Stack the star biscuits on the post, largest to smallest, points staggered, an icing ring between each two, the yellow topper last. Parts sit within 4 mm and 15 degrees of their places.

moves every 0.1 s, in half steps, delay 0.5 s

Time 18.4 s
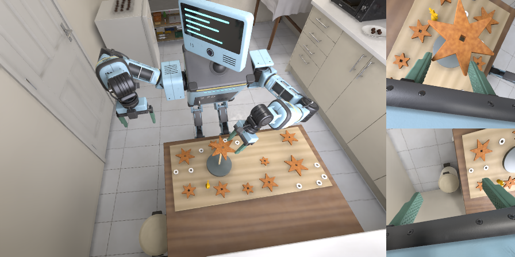C555 R434660368500600500599500515110e398625433 L538699360454587481462500593067e628681399

L500504500
L500504500
L500506500
L498514501
L498520501
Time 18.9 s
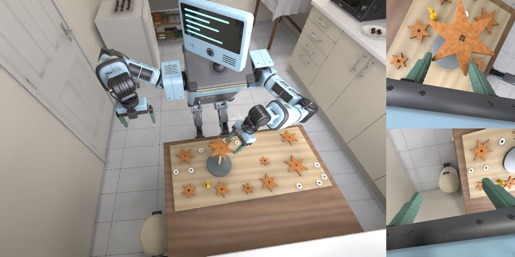C555 R434660368500600500599500515110e398625433 L537701360454587481461500592067e627681399

L498536501
L498554501
L498572501
L498582501
L498584501
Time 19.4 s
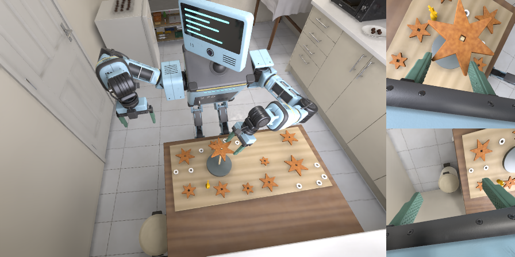C555 R434660368500600500599500515110e398625433 L537703360454587481461500592067e628683399

L498584501e506538513
L498586501
L498582501
L498568501
L498552501
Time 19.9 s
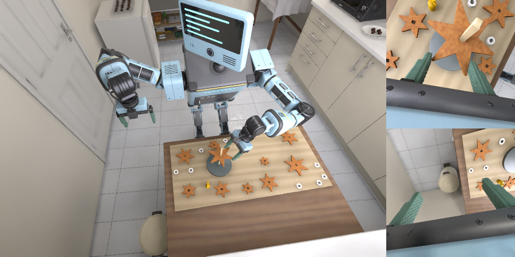C555 R434660368500600500599500515110e398625433 L537723360454587481461500592067e629694402

L498532501
L498514501
L498504501
hold
hold
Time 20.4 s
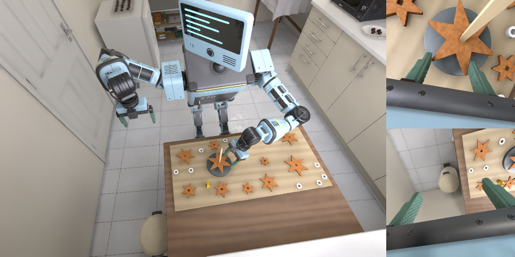C555 R434660368500600500599500515110e398625433 L537742360454587481461500592067e630702405

L498500501500502500513
hold
L500500500
hold
hold
hold
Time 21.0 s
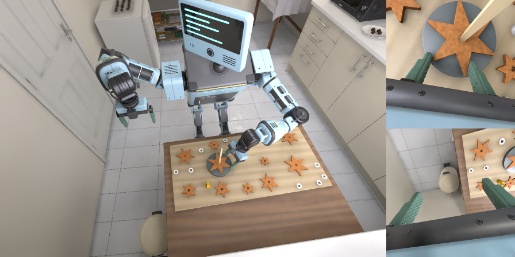C555 R434660368500600500599500515110e398625433 L537745360454587480461500592067e630705406

L509494504
L522488509
L538480516
L557474519
L577476502499496503500
L592480480499494506500
L597486463497494507500e554482549
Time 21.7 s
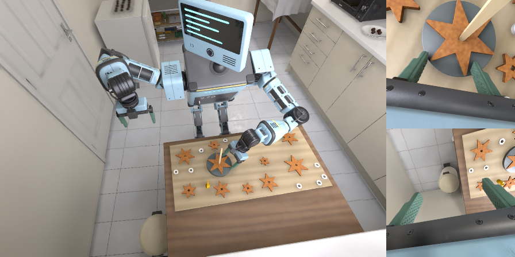C555 R434660368500600500599500515110e398625433 L538745360454587481462500592080e630704407

L596492454495496508500e544482543
L597494451496494509500
L597496451498494508462
L596498449495494508500
L593500449495492508500
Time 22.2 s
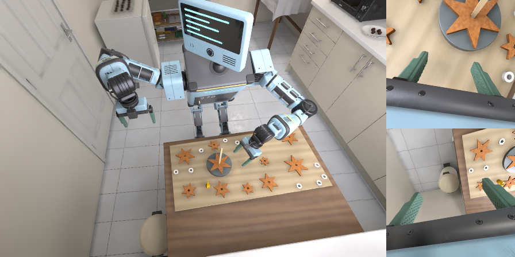C555 R434660368500600500599500515110e398625433 L555739361453586479459500591080e644701417

L593502449495492508500
L595504448495494508500
L595508448495494508500
L595510448495494508500
L591512453496494505500
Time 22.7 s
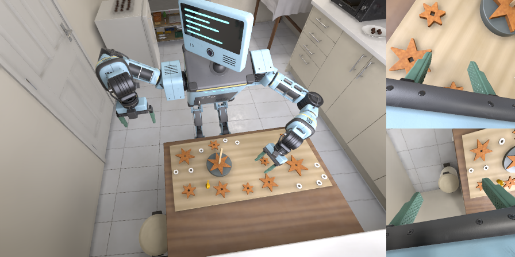C555 R434660368500600500599500515110e398625433 L582737348447581473455500589060e653698427

L587516455496494505500
L574518463496494505500
L557518474497496502500
L536512482
L518508491498498501500
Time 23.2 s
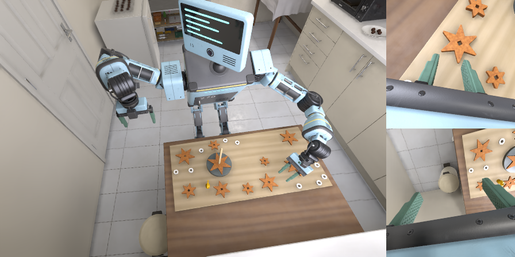C555 R434660368500600500599500515110e398625433 L609738334443575467450500586042e653699428

hold
hold
hold
hold
hold
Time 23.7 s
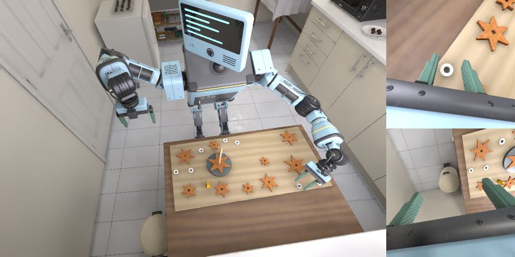C555 R434660368500600500599500515110e398625433 L626742325442572463447500585042e648701422

L498510501
L498522504
L498526504
L499524503
L501518502
L500512500
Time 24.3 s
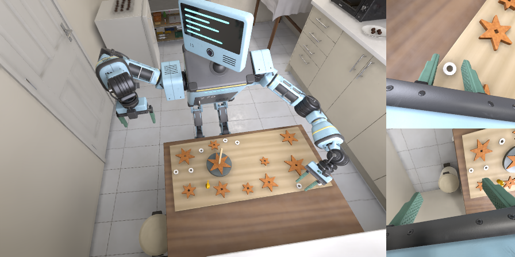C555 R434660368500600500599500515110e398625433 L627743325442572462446500584042e648701422

hold
L500504500502500499500
L500504500502500499481
hold
hold
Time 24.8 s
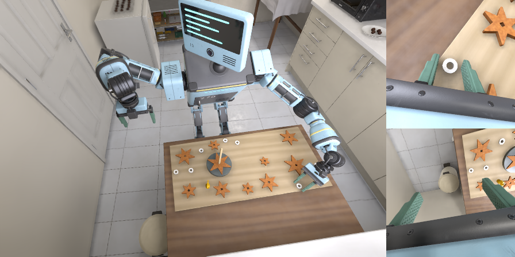C555 R434660368500600500599500515110e398625433 L627749326441572462446500584042e648703422

hold
hold
hold
L497494502
L492480503
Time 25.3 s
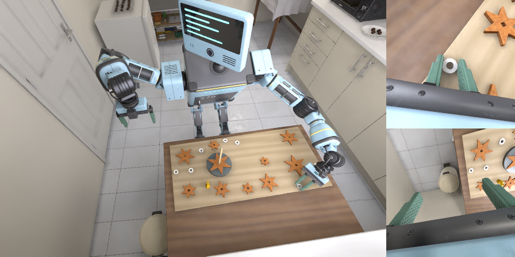C555 R434660368500600500599500515110e398625433 L627749325442572462446501584026e648703422

L482458504
L470442509
L453432515
L437426520e522470517
L427428522
L423434525
L419440525
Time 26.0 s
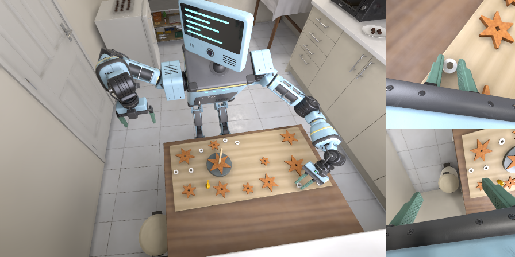C555 R434660368500600500599500515110e398625433 L625744326442572462446500584025e649702423

L417442526
L414446528
L413448526
L413452526
L409454529
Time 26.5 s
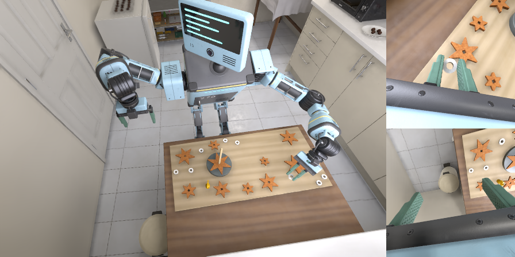C555 R434660368500600500599500515110e398625433 L608725332442572462446501584025e654695427

L407458528e480480468
L407462528e475480464
L405462529e471480461
L406468531e467480459
L404470532
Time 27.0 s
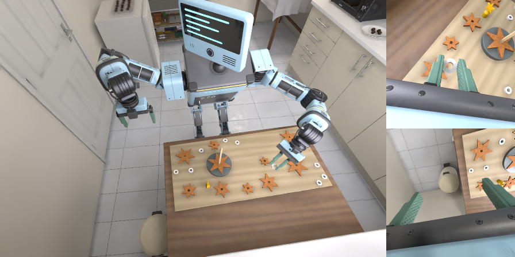C555 R434660368500600500599500515110e398625433 L584711339442572462445501584025e653690424

L403474530
L401480531
L403488530
L417498526
L436506522
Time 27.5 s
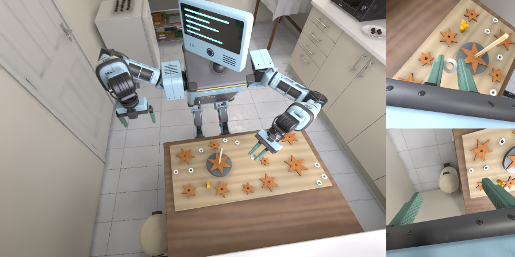C555 R434661368500600500599500515110e398625433 L555699348442572462446500584025e644684412

L457508515
L473506510
L486508504
L497508499
hold
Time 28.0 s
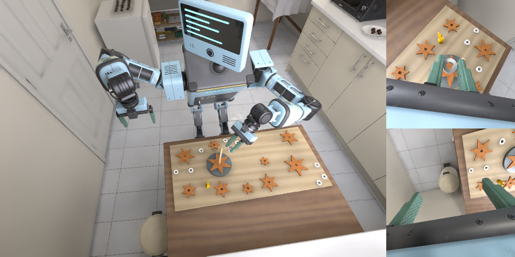C555 R434660368500600500599500515110e398625433 L530696356442572462446500584025e629682400

hold
hold
L497506502
L495510503
L497510502
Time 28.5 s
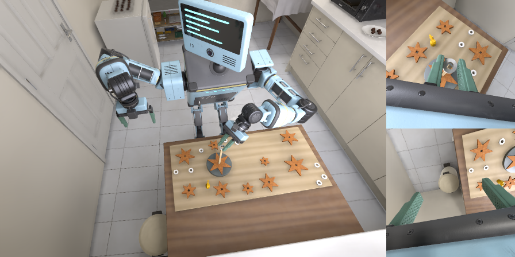C555 R434660368500600500599500515110e398625433 L524698357442572462446500584025e627682399

L500508500
L500508500
L500508500
L500512500e501498502
L500520500
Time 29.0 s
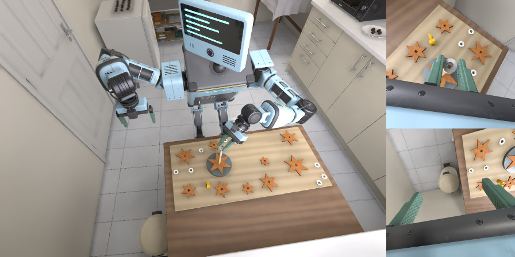C555 R434660368500600500599500515110e398625433 L524699358442572462446500584025e626683399

L500536500
L500554500
L500568500
L501576502
L501580502
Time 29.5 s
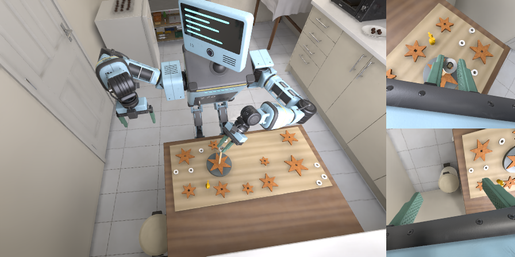C555 R434660368500600500599500515110e398625433 L524702358442572462446500584025e627684399

L501580502
L500580500e500538512
L501578502
L501564502
L498548501
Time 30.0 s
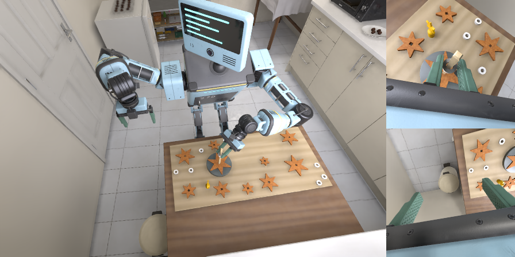C555 R434660368500600500599500515110e398625433 L524719358442572462446500584026e628693401

L500528500
L500514500
hold
hold
hold
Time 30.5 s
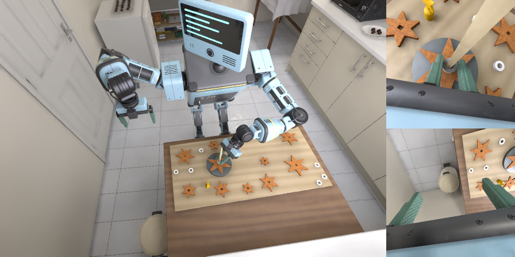C555 R434660368500600500599500515110e398625433 L524740358442572462446500584026e628704405

L500500500500500500513
hold
hold
hold
hold
hold
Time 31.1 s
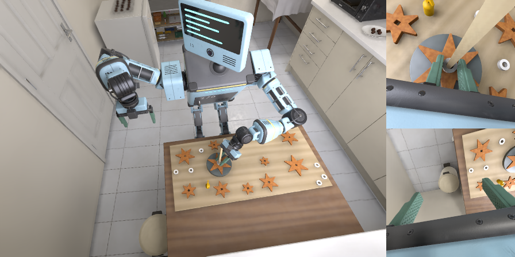C555 R434660368500600500599500515110e398625433 L524742358442572462446500584030e628707406

L509496506
L520490513
L534480521
L550474527500502500540e550474527
L573476523501508497540
L593482513502514496540
L603488502504516495529
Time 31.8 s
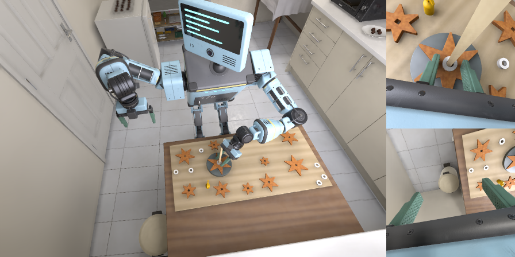C555 R434660368500600500599500515110e398625433 L525742359442572462446500584039e629707406

L604490496504518495500
L605494493504520495500
L605498493503520493500
L603500492503520493500
L606500492503520493500e525480536
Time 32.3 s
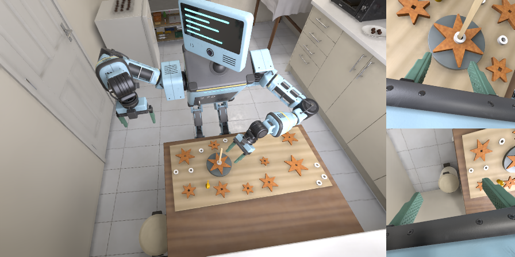C555 R434660368500600500599500515110e398625433 L545736364441574467452501587075e643699416

L603500492503520493500
L603502492502522492500
L603504492502522492500
L605506491500520493500
L605508491500520493500
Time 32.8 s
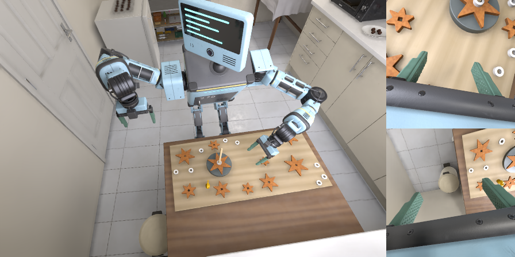C555 R434660368500600500599500515110e398625433 L574735362440578480468500595082e656693430

L605508491502520492500
L605508491500520493500
L605512491500520493500e495490484
L603516492499520491500
L596518492499518491500
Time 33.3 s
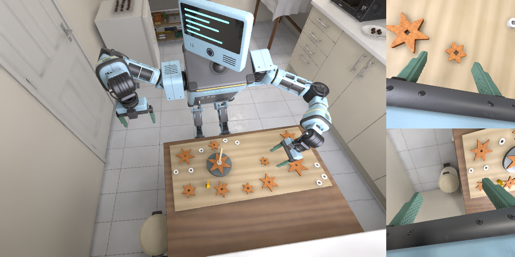C555 R434660368500600500599500515110e398625433 L606736360443582494490500599082e660690436

L581518494500514493500
L562516494500510496500
L540512496
L521508499501502497500
L509504499501502497500
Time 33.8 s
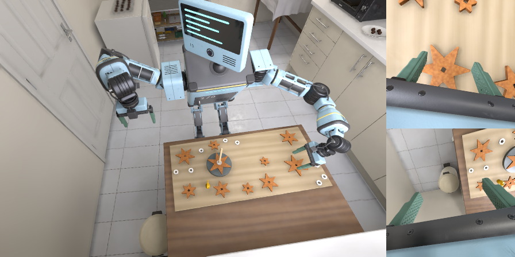C555 R434660368500600500599500515110e398625433 L632739358448585503507500600082e659689433

hold
hold
hold
hold
L498512504
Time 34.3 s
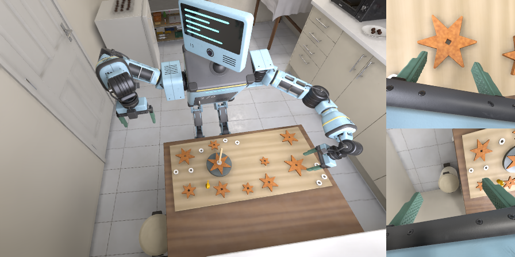C555 R434660368500600500599500515110e398625433 L644742357450587507513500599082e656689428

L496526505
L498530504
L499528503
L499522503
L500514500
hold
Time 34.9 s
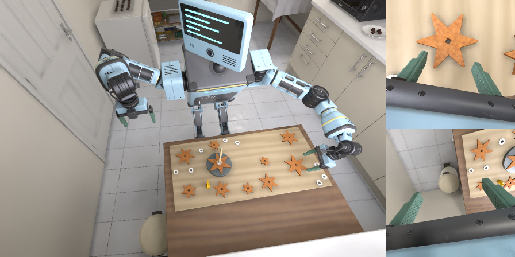C555 R434660368500600500599500515110e398625433 L644744358451587507513500599082e656690429

hold
L500504500500500500474
hold
hold
L499502503
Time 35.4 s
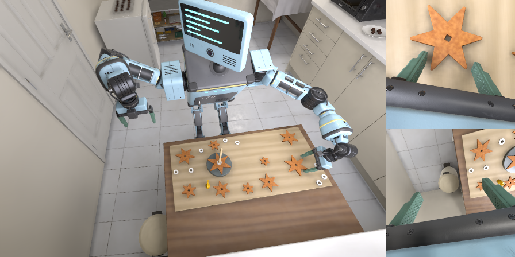C555 R434660368500600500599500515110e398625433 L644749358451587507513500599082e656692429

hold
hold
L497492502500500500492
L492478503
L481456500500496500500
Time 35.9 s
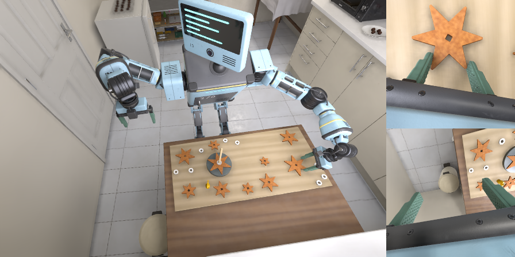C555 R434660368500600500599500515110e398625433 L644750358451587506513501599063e656692429

L468442501500492500500
L447430502500490500500
L430426506501488502500
L421428505501486502500e510472512
L416434505501486502500
L412438506501486502500
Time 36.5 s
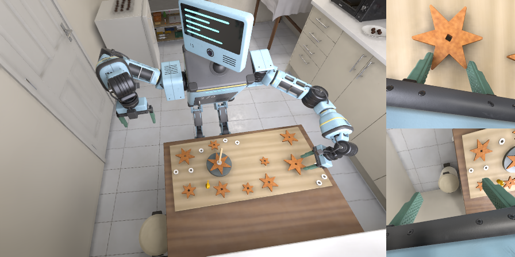C555 R434660368500600500599500515110e398625433 L642745358451587506512500599063e657691431

L410442507500484500500
L407446506498484501500
L405450507499484503500
L405452507501484502500
L403454507500484500500e485480469
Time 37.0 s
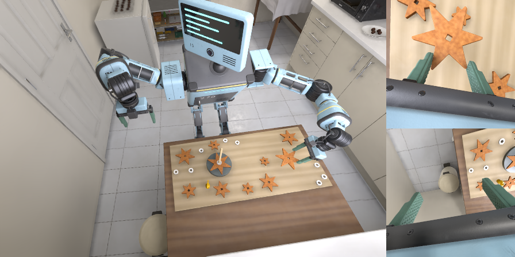C555 R434660368500600500599500515110e398625433 L622726359451587500500500600063e660684435

L403458507500484500500e480476465
L399460509501484502500e474476459
L400462506501484502500
L401470508500484500500
L398472507500484500500
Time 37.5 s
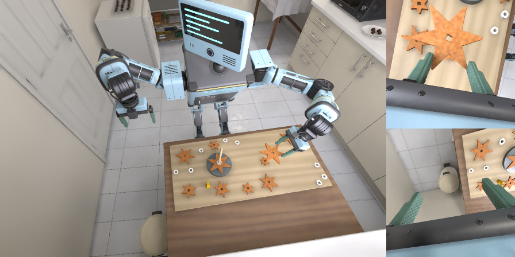C555 R434660368500600500599500515110e398625433 L597711361451587492485500599063e659680432

L395474509500486500500
L397482508500486500500
L398488507498486501500e439470448
L410496507498488501500
L429504507500492500500
